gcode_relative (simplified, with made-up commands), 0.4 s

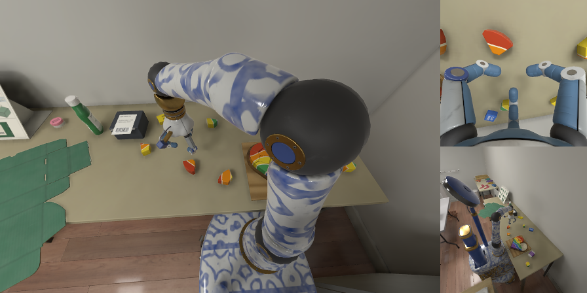R 362 250 74, 0 0 -100, 80 60 0, 46, tips 0 -31 133, 27 15 133, -27 15 132. Base. Camera 13 147 535, 59 -4 -81, -6 -100 0

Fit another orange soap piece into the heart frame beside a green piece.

G91 G1 X19.6 Y108.8 Z-2.1 A0.1 B-0.1 C1.6 S46.6
